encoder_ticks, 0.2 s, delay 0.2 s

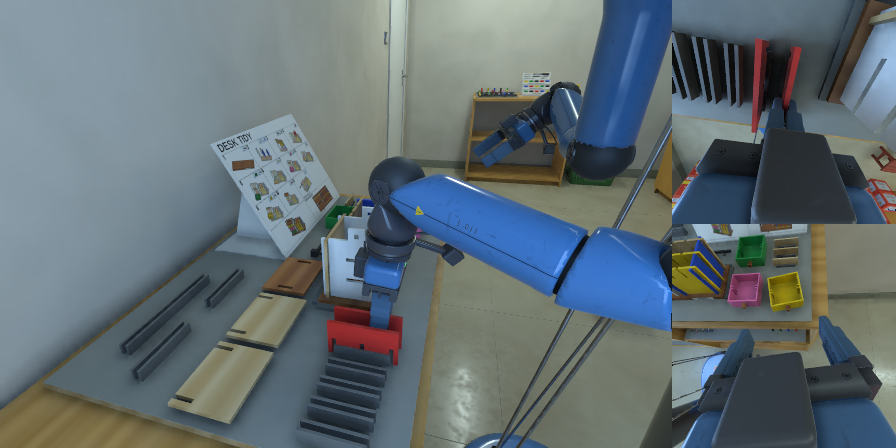R joints 79 -5 112 52 -107 -82, 304 -473 1000, 72 26 -64, 34 -94 1, 94. L joints -18 -14 113 -2 -95 27, 357 136 883, 9 1 -100, 17 -99 0, 7. Torso joints 785. Base. Camera 188 583 1267, 43 -80 -42, -89 -46 -4
2943,1994,3323,2644,828,1114,94,1848,1894,3337,2024,965,2354,7,785,0,0,2048

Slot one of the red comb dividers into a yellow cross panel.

2943,1994,3323,2645,828,1114,94,1848,1895,3350,2024,951,2353,0,785,0,0,2048
